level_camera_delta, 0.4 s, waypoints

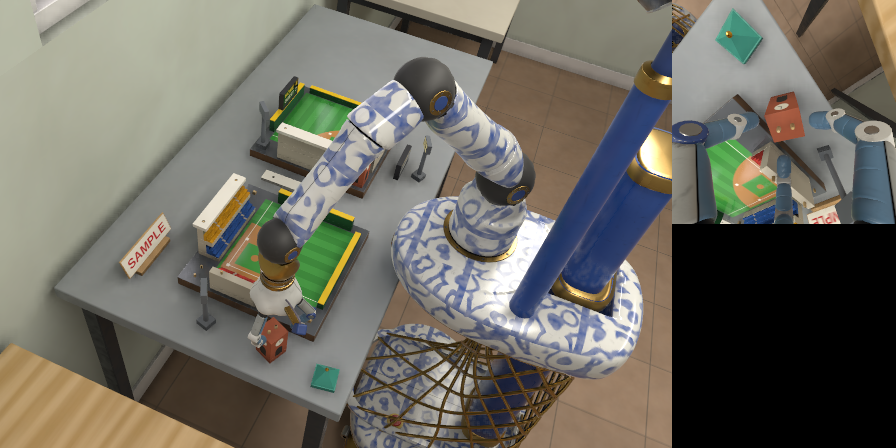R -1 1019 640, 0 100 1, -100 0 0, 63, tips 0 -39 141, 34 20 141, -34 20 141. Base. Camera 1934, 9 74 66, 99 -12 0

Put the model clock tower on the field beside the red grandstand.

R501538498500501500499t500501500i500500500m500500500 B500500500
